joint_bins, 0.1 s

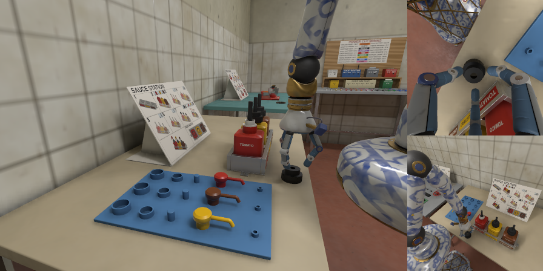R joints 6 25 -19 144 33 15 -57, 311 -107 63, 0 0 -100, 100 4 0, 53, tips 0 -34 147, 30 17 147, -30 18 147. Torso joints 568. Base. Camera 346 524 314, 34 -90 -29, -94 -35 -2

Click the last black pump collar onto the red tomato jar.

135 132 133 126 131 125 123 96 128 128 128 128 128 128 128 128 128 128 128 128 128
